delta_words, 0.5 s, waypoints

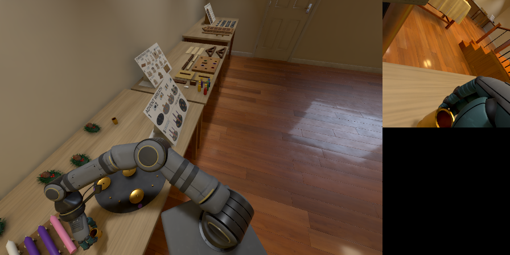R -349 646 71, -1 100 0, 36 0 -93, 24, tips 14 21 104, 18 58 105, 3 57 104. Base. Head -22 48. Camera 765, 0 74 67, 100 0 0

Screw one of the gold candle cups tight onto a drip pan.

R right 81 down 26 away 139 ccw 43 close 15t501514496i499489497m500496499 B500500500
